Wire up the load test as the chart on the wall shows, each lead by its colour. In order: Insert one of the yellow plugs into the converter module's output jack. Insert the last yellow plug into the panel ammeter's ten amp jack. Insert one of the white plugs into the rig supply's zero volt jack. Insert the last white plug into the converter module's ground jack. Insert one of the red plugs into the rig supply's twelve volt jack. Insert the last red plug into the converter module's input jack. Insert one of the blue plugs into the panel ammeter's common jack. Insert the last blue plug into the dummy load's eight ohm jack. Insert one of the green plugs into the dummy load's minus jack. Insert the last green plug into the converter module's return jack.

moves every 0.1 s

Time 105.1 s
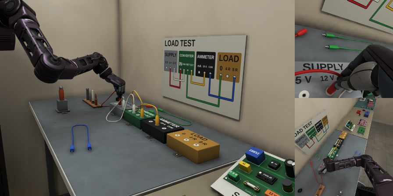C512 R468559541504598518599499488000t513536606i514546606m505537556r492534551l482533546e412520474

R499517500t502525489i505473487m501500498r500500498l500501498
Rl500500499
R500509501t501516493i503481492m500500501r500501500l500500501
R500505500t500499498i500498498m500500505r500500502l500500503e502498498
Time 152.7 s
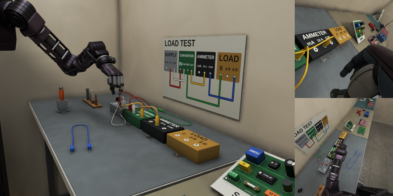C512 R470544486504599487574489434014t512521605i513558605m505537562r492534556l482532550e407523553

R488503469491485509500e512502485
R487504469491485509500e509506482
R487505470490484509500e508505482
R487507470490484508500e508505482
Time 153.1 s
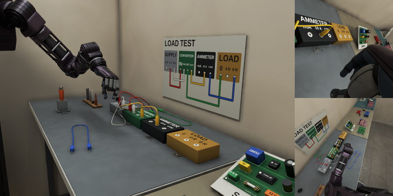C512 R466546473496597475588491453014t512521605i513558605m505537562r492534556l482532550e411525547

R488508470490484507500e501511477
R488509471490483507500
R488510471490483507500
R487511472491483506500
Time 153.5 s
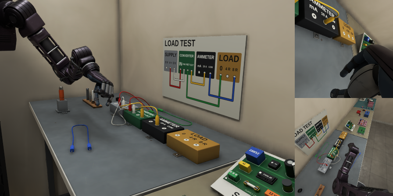C512 R461550461495592461597495476014t512521605i513558605m505537562r492534556l482532550e409531536

R487513473491483505500
R487515474490483504500
R488516475490483503500
R489518476491482502500
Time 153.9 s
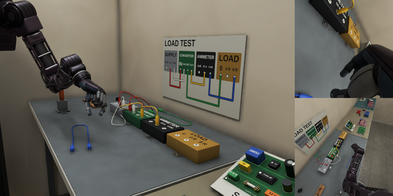C512 R457556449501585448600499500014t512521605i513558605m505537562r492534556l482532550e399539523

R490521479491482501500e470512472
R491522483491483499500e470510476
R493522489492485499500e472507481
R495519494494488499500e477505486
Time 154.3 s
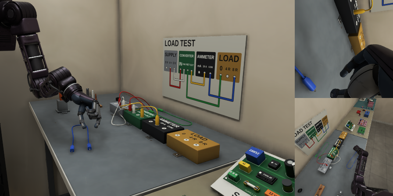C512 R454564443514579440597500523014t512521605i513558605m505537562r492534556l482532550e387543512

R497511499497493499500
R499504501499497499500
hold
hold
hold
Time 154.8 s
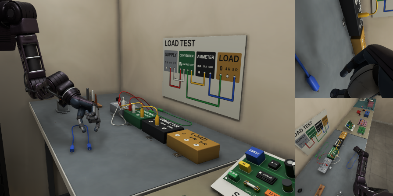C512 R454566442517578440596500527014t512521605i513558605m505537562r492534556l482532550e384544510

hold
R499499501
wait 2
R497511500499499500500
R495522499499498500500
R495528499
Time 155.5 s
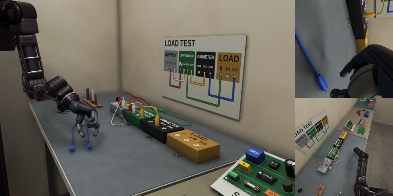C512 R453572442518577439596500529014t512521605i513558605m505537562r492534556l482532550e382544510

R497525500500499500500e495501499
R498519501e499500500
R499512501
hold
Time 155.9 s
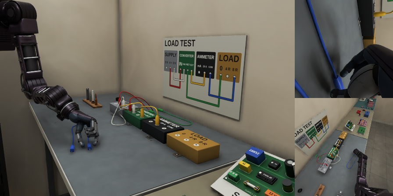C512 R453579442518578440596500529014t512521605i513558605m505537562r492534556l482532550e380544509

hold
hold
Rt500505500i500496500
hold
Rt500505500i500495500
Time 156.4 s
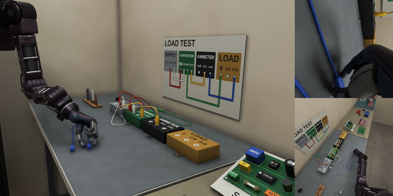C512 R453579441518578440596500529008t512525605i513555605m505537562r492534556l482532550e380544509

Rt500505500i500495500
Rt500504500i500495500
Rt500504500i501495500
Rt500502500i500499500
Rt501506498i501494498r500500499l500500499
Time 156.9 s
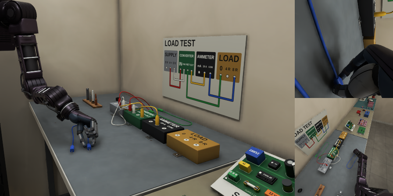C512 R453579441518578440596500529003t513528605i513551606m505537562r492534556l482532550e380544509

R499500501t501512496i502488496m500500497r500500497l500500498
Rt502516494i503484494l501500498
Rl501500498
Ri502484494m500500497r500500498l501501498
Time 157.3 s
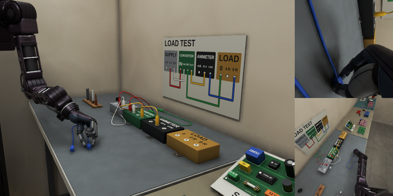C512 R453579441518578440596500529001t513530604i514550605m505537559r492534553l483532548e380544509

Rr500500498
Rm500500497r500500498l500500498
hold
R499497501m500500498r500500498l500500498
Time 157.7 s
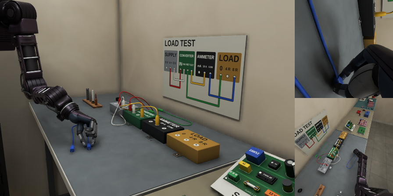C512 R453579442518578440596500529001t513530604i513549605m505537556r492534551l483533546e380544509

R500486501
R501471501m500500498r500500498l500501498
R504456501502501500500e514498498
R507447502504503501500e525496496
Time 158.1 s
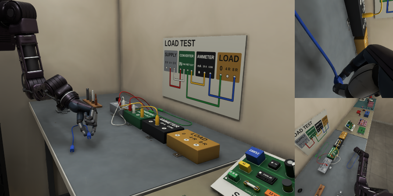C512 R454566442518579441596500529001t513530604i513549605m505537554r492534548l482534544e382544509

R512443503508507502500m500501498r499501499l500501499e535492491
R516445503511510503500e524491469
R516454502512510502500e489489432
R513467502510508501500e465481409
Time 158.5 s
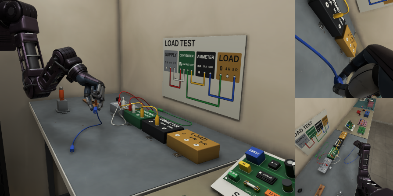C512 R460547443508586450599500517001t513530604i513549605m505538553r491535548l482535543e388541496

R509477502510507501500r500501499e466468409
R512477504512509501500e482456417
R518474505514511501500e499447427
R522473506516512501500e512446442
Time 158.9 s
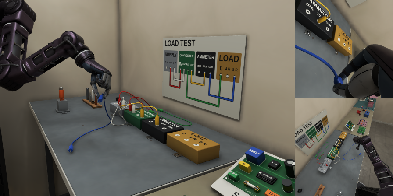C512 R464538444502592462600500505001t513530604i513549605m505538553r491535547l482535543e381525463

R523475505516513500500e519453460
R523477505516513498500e522463476
R523480505516513497500e523473487
R523483505516513497500e522479492
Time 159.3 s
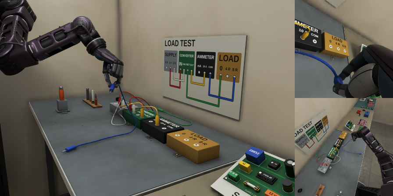C512 R474529446498599483599500487001t513530604i513549605m505538553r491535547l482535543e389509451

R524487505516513497500e520479493
R524489505515512496500e519484497
R523492505515513495500e519493504
R522494506514513494500
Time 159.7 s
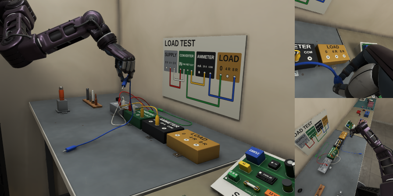C512 R485525449502600508595500468001t513530604i513549605m505538553r491535547l482535543e397503450

R522497506514513494500
R522499505514513493500
R522502505513513493500
R522505505513513492500
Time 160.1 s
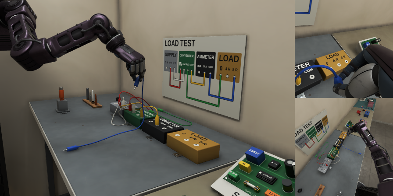C512 R495525451514596526587500451001t513530604i513549605m505538553r491535547l482535543e403506455

R521506506513513491500
R520509506512513491500
R520512506512513491500
R520515506512513490500
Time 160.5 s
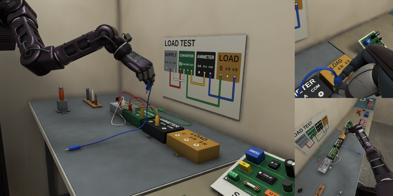C512 R504529454531587538577501436001t513530604i513549605m505538553r491535547l482535543e407511461

R519519507511513489500
R517523506510513489500
R516527506510513488500
R515534505510513487500
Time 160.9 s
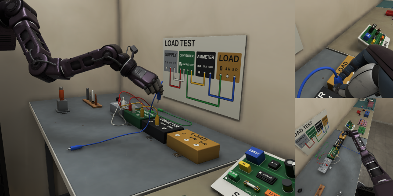C512 R512539456551574543565500424001t513530604i513549605m505538553r491535547l482535543e409519470

R513541505509513487500
R509544505507511490500
R505541504504507494500
R501529502501503497500
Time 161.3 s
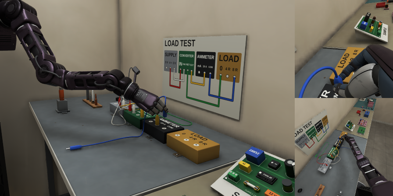C512 R516555457565564542555500416001t513530604i513549605m505538553r491535547l482535543e411525480

R500514501
R499503501
hold
hold
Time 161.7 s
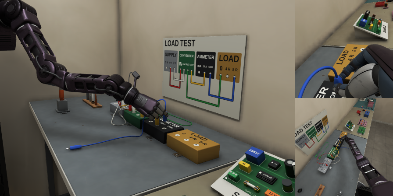C512 R516557457565563542554500416001t513530604i513549605m505538553r491535547l482535543e411525481

R498504501
R496509501499500499500
R496508501
hold
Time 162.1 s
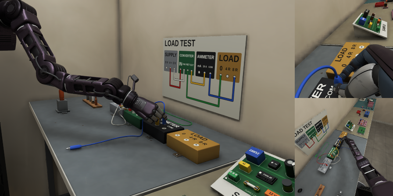C512 R515560457566563541554499416001t513530604i513549605m505538553r491535547l482535543e410525481

hold
hold
R500500501
R500502501
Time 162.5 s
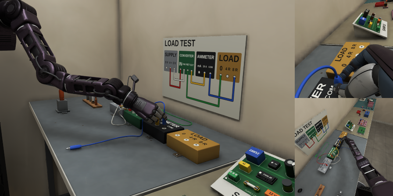C512 R516560457566563541554499416001t513530604i513549605m505538553r491535547l482535543e410525481

R500503502
R499504502
R499504502
R499504501
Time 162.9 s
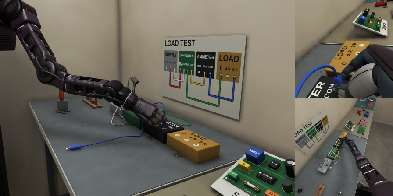C512 R516562457566563541554498416001t513530604i513549605m505538553r491535547l482535543e411525481

R499505501
R499506501
hold
hold
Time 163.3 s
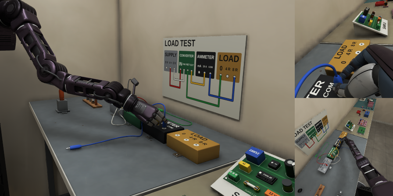C512 R516563457566563541554498416001t514530604i513549605m505538553r491535547l482535543e411524481

hold
R499501502t500507498i502492497
R499499502499500501500t500501500i500499500
R500497502497500504500t500498500i500502500
R500494503495500508500t500497500i499503500
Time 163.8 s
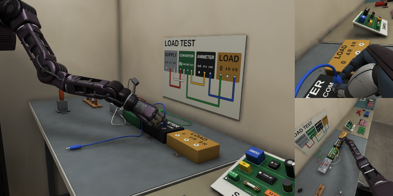C512 R516563457565564541554498416003t514529605i513551606m505538553r491535547l482535543e412525481

R501491503493500513500
R501489502491500515500
R501489502490500516500m500500501
R501491502490500517500m500500502r500498502l500498502
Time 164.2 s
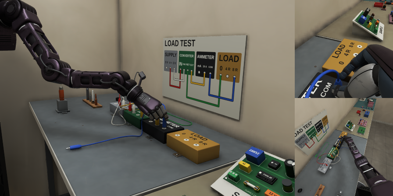C512 R516560457551580532555499416006t514526604i513553606m505538553r491535547l482535543e415522483

R503492503490500517500t499500500m500499506r500499505l500499504
R503493502490501516500m500499504r500499504
R502493502491501514500m500499506l500500502
R501494502493500511500m500500504r500501503l501499504
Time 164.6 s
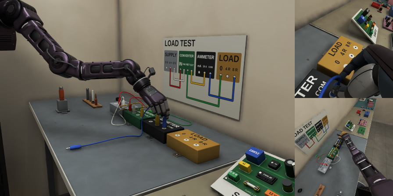C512 R517558457534592521554500416006t513526604i513553606m505537557r492534551l482534546e423516483

R500496502496500507500m500500504
Rr500500503
hold
hold
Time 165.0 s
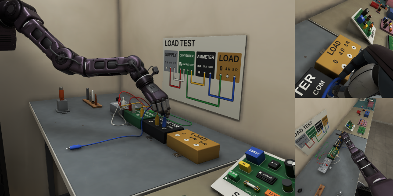C512 R517557457526595516554500416006t513526604i513553606m506537562r492534555l482532550e425514484

R499500502r500499501
R498502503t500505500i501494500
hold
Rt500505500i501493500
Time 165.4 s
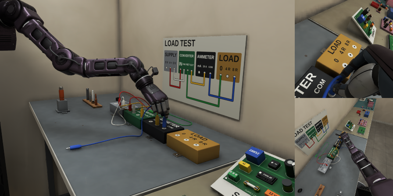C512 R516558458526595516554500416001t513529605i513549606m506537562r492533556l482532550e425514484

Rt500505500i501493500
Rt500505500i501494499
Rt500505500i501493498
Rt500507499i501494498
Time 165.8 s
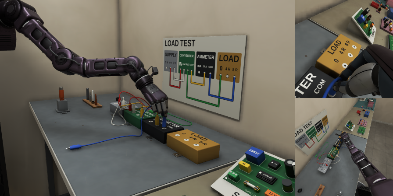C512 R516558458526595517554500416000t513532605i514544606m506537562r492533556l482532550e425514484

Rt500507497i501492497
Rt501515494i503484493m500500498r500500498l500501498
Rt502523490i504476489m500500497l500500498
R499500501t502524489i505476488r500500497l501500498
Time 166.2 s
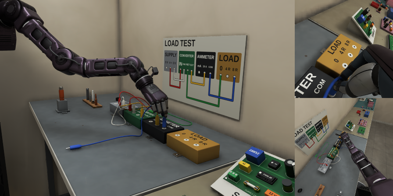C512 R516558458526595517554500416000t513533605i514544606m506537560r492533554l482533548e425514484

R498502501m500500497l501500498
R498505501t502523490r500500498
R498509501m500500497r500500498l500500498
R499512501r500500498l500500498
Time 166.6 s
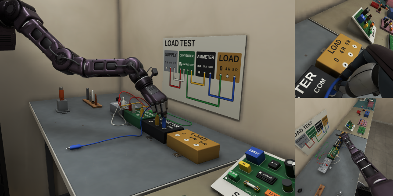C512 R516559457527595516554499416000t513533605i514542605m506537557r492533551l483533546e425514484

R499514501m500500497r500500498
R499514501r500500498l500500498
Rt501518493i503483492r500501498l500501499
Rt501515494i503487494m500501499r500501499
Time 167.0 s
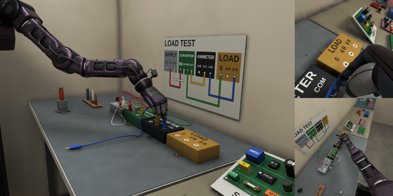C512 R516560457527595516554499416000t513533605i514542605m506537554r492533549l482533544e426513485

R499508502t500509496i501493497m500500501r500500501l500500501
R498504502t500498499i500506500m500500505
R498500502t500490499i499514500m500501506r500500505l500499504
R498497502t500490500i498516501m500500505r500500504
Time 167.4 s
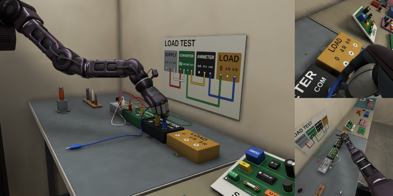C512 R516560457526595517554500416004t513527604i514550605m506537559r492533552l482533547e425514484

R499495502t500490500i498515500m500500504
Rt500496500i499506500r500500502l500500501
Ri500501500l500500502
hold
Ri500498500r500500501
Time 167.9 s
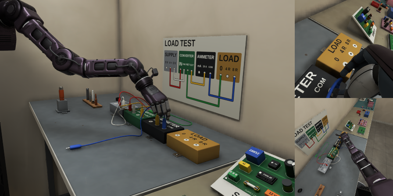C512 R516559458526595517554500416014t513521604i513559605m506537562r492533555l482533550e425514484

R498496501499499497500i500499500
R497490501498500493500
R490483500495500490500
R480475498493501489500
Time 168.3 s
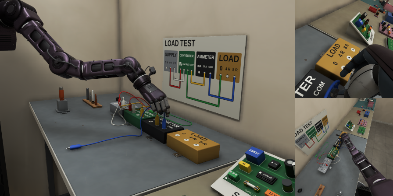C512 R516555457533593514554493416014t513521604i513558605m506537562r492533555l482533550e420518483

R468472494492502494500
R458475491492503502500e469515485
R457482491493504509500
R462490492495504512500
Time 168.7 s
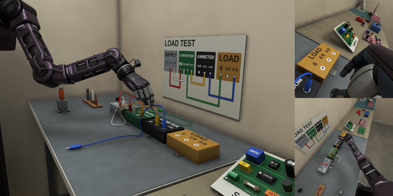C512 R501546453534594502551484415014t513521604i513558605m506537562r492533555l482533550e407526478

R468494493496503512500e493506502
R472495493496502511500e507517540
R472497494497502511500e520519569
R472501496497503512500e525510571
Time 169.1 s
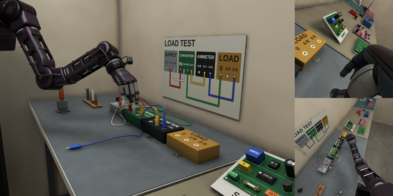C512 R490544450522598497550486414014t513521604i513558605m506537562r492533555l482533550e408531491

R472503496497503513500e522500554
R468504493496503514500e519495543
R461505490496504517500e515494535
R457508490495504519500e510495528
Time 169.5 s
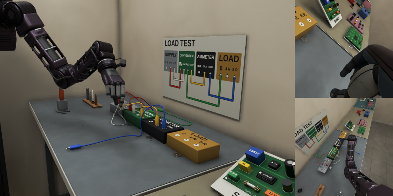C512 R475546446501600492548492413014t513521604i513558605m506537562r492533555l482533550e415531510

R457511490495503519500e507495524
R458515490494503519500e506495523
R459519491494503519500e506495522
R461525491493503519500e504495521
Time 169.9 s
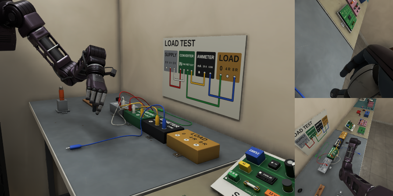C512 R458551442476596485545498411014t513521604i513558605m506537562r492533555l482533550e417529519

R465531492493503519500e500498515
R475534495494502516500
R486532498495502512500
R493521499
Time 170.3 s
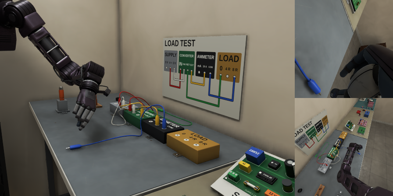C512 R447564439455587479543500409014t513521604i513558605m506537562r492533555l482533550e415530522

hold
R499501501
R500499501500500500500
hold
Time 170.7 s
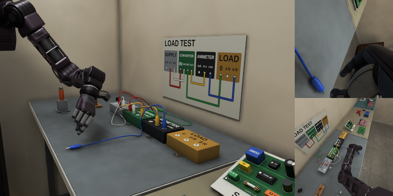C512 R446566439454586478542500409014t513521604i513558605m506537562r492533555l482533550e414531522

hold
hold
R496510500500499500500
R494521500
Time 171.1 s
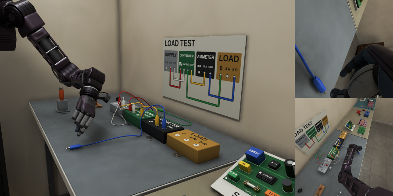C512 R446568439453586478543500410014t513521604i513558605m506537562r492533555l482533550e414531522

R494527500500499500500
R497524500
R498518501
R499511501
